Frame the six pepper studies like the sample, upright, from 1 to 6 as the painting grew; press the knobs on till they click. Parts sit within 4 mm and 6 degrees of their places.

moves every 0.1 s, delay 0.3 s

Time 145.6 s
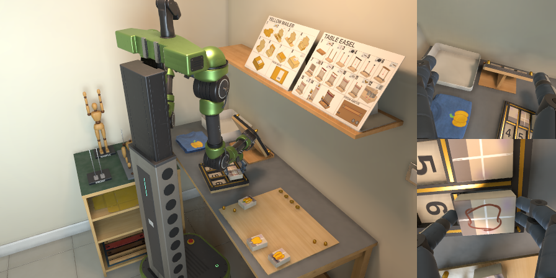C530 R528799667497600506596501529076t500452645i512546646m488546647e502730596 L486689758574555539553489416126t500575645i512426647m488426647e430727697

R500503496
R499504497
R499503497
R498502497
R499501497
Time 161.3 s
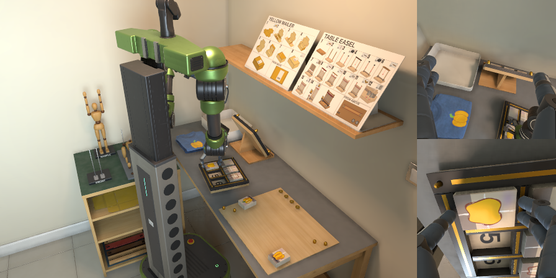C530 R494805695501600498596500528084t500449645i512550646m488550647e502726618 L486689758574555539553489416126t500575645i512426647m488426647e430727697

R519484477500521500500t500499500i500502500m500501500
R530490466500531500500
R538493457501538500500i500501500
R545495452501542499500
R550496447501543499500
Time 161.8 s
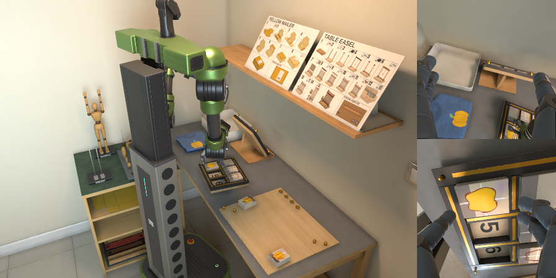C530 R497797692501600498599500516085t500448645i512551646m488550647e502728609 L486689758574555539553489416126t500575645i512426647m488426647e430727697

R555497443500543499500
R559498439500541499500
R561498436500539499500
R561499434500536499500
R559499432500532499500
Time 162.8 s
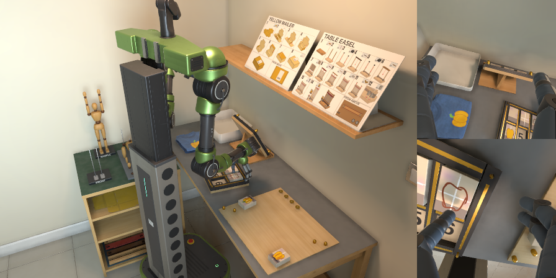C530 R540795648499600500565501424086t500448645i512551646m488551647e485728580 L486689758574555539552489416126t500575645i512426647m488426647e430727697

R539500417499522499500
R534500415499522499500
R529500413499522499500
R524501412499522499500
R518501410499523500500
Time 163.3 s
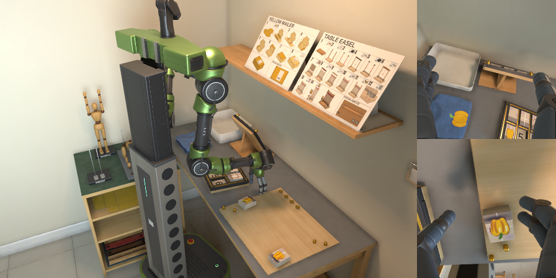C530 R559795619500600501537501407086t500448645i512551646m488551647e481728588 L486689758574555539553489416126t500575645i512426647m488426647e430727697

R514500409498524500500
R509500408498526500500
R505500408498528500500
R501501408499531500500
R499501408499534500500
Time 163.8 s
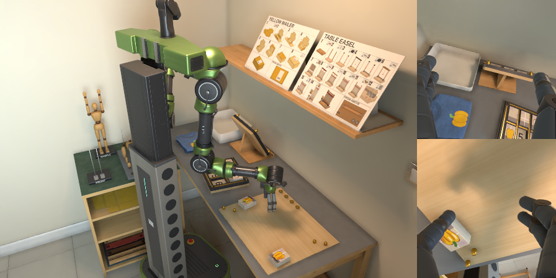C530 R567795589500600501510501401086t500448645i512551646m488551647e487729594 L486689758574555539553489416126t500575645i512426647m488426647e430727697

R497501410499537500500
R496502413499540500500
R496502419499541500500
R496503426499541500500
R498503436499538500500
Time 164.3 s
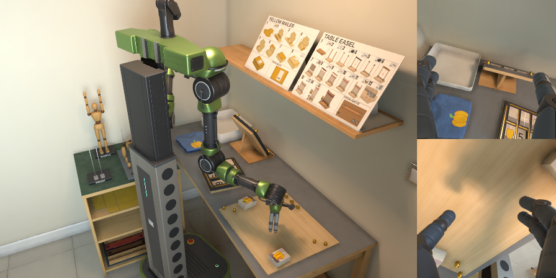C530 R569795554500600501468501405086t500448645i512551646m488551647e497730591 L486689757574555539553489416126t500575645i512426647m488426647e430727697

R499504447500534500500
R500505460500527500500
R500506471500520500500
R500505482499512500500
hold
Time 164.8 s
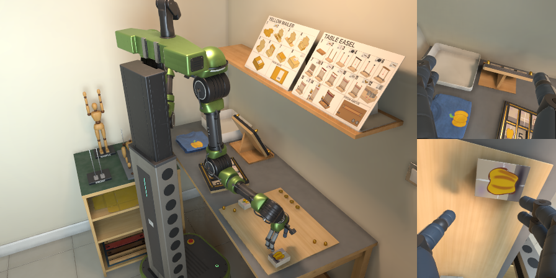C530 R569797525500600501422501438086t500448645i512551646m488551647e505729581 L486689757574555539553489416126t500575645i512426647m488426647e430727697

R499501496499503500500
R499500499
hold
hold
hold
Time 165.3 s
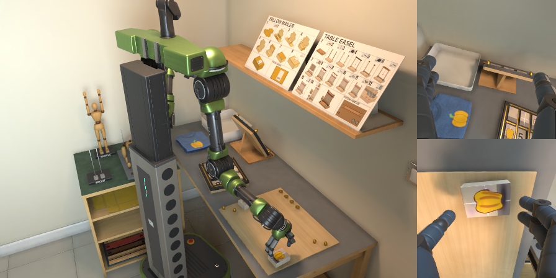C530 R569799519500600500414500449086t500448645i512551646m488551647e506729580 L486689757574555539553489416126t500575645i512426647m488426647e430727697

hold
hold
R499499501
hold
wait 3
R499507498
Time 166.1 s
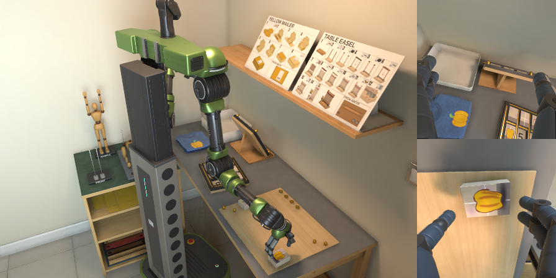C530 R569798519500600500414500450086t500448645i512551646m488551647e505729580 L486689757574555539553489416126t500575645i512426647m488426647e430727697

R500514498
R500520498
R500522498
R499519499
R499515499
R499509500
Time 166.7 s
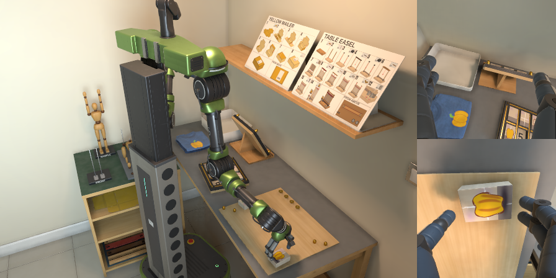C530 R569803519500600500414500450086t500448645i512551646m488551647e506729579 L486689757574555539553489416126t500575645i512426647m488426647e430727697

hold
hold
Rt500504500i500495500m500497500
Rt500505500m500496500
Ri500495500m500496500
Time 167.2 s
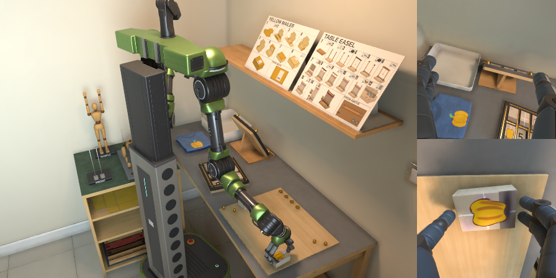C530 R569808519500600500414500450086t500448645i512551646m488551647e507729578 L486689757574555539553489416126t500575645i512426647m488426647e430727697

Rm500499500
Rt500506500i500495500m500496500
Rt500509500i500493500m500494500
Rt500509500i500492500m500493500
Ri500492500
Rt500505500i500494500m500496500
Rt500504500i500496500m500497500
Rt500502500i500497500m500498500
Ri500498500m500499500
Rt500501500
R499499499i500499500m500500499
R499495499t500501500
R500489500500499500500t500501500
R504479501499497500500
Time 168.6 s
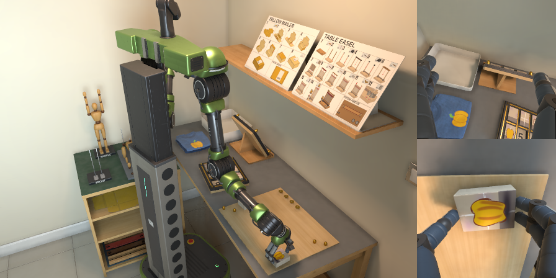C530 R569808519500600500414500450074t500454646i512545646m488546647e507729578 L486689757574555539553489416126t500575645i512426647m488426647e430727697

R509472503497493500500m500500501
R519469507493485499500
R527470513489477499500
R535474521485469499500
R539477527483464498500t500501500
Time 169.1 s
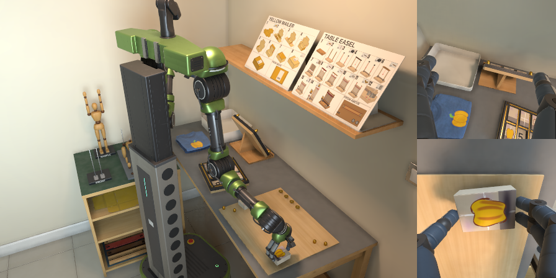C530 R571801519500600498416499446076t500454646i512546646m488547646e506729579 L486689757574555539553489416126t500575645i512426647m488426647e430727697

R542480533482461498500i500498500m500499500
R543482537483460497500
R543484540483459497500t500502500i500497500m500498500
R542485544483459496500
R540486548484458496500
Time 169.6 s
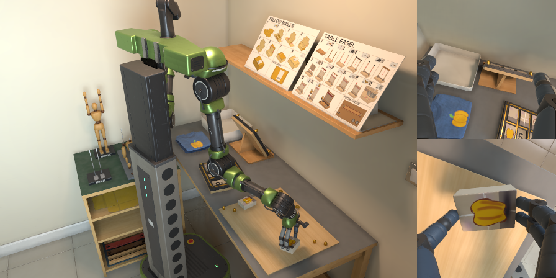C530 R583793526506598481441488420076t500453646i512546646m488547647e507729582 L486689757574555539553489416126t500575645i512426647m488426647e430727697

R539487551484458495500
R536487555485458495500i500498500
R533488559485458495500m500499500
R530488562486458495500
R527489565486457495500
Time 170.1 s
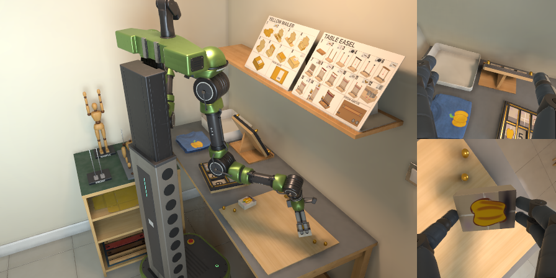C530 R601786546528590467496467406076t500453646i512546646m488546647e507729586 L486689757574555539553489416126t500575645i512426647m488426647e430727697

R524489568487457495500t500501500
R520490571487457495500
R515490573488457494500
R511491575488457494500t500502500
R506491576488457494500
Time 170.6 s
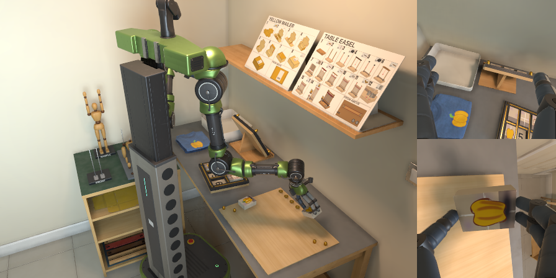C530 R612782568550582472538450423076t500453646i512546646m488546647e507730588 L486689757574555539553489416126t500575645i512426647m488426647e430727697

R501493577488457495500t500503500i500497500
R495494578488457495500
R490494578489457495500
R484495578489457495500t500502500i500498500
R479496577489457495500
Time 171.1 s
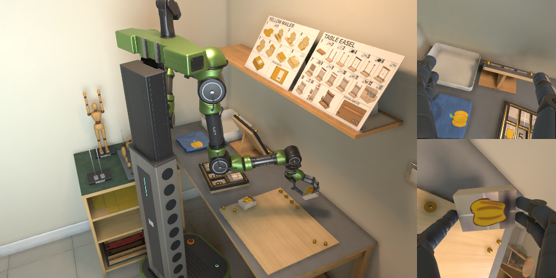C530 R616779601567574495569435470076t500453645i512546646m488546647e505730591 L486689757574555539553489416126t500575645i512426647m488426647e430727697

R474497575489457495500
R469498574489456495500
R464499571489456496500
R460500568489456496500
R455501565489457496500
